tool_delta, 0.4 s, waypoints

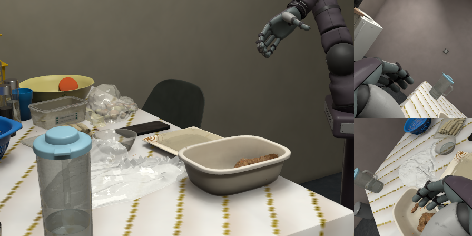R 306 264 1684, -1 32 -95, -89 42 16, 114, tips 15 -24 137, 21 109 141, 4 109 141, -13 110 136, -28 111 118. L 739 332 1518, -97 21 15, 18 13 98, 114, tips 15 24 137, 21 -109 141, 4 -109 141, -13 -110 136, -28 -111 118. Camera 1443, 0 29 96, 100 1 0

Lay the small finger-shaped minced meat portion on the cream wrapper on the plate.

R505508506498499494481t500512502i500488500m500488500r500488500l501489502
